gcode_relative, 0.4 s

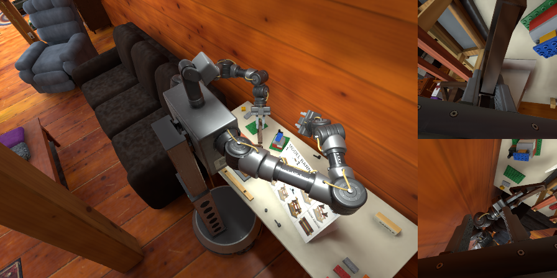R 466 -186 1169, 28 77 -58, -71 -24 -67, 49. L 395 44 963, -41 -47 -78, 82 -57 -9, 22. Base. Camera -173 -739 2105, 19 61 -77, 85 -50 -19

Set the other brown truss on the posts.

T2 G91 G1 X-27.6 Y38.7 Z76.5 A-2.9 B5.9 C-29.8 S0.0
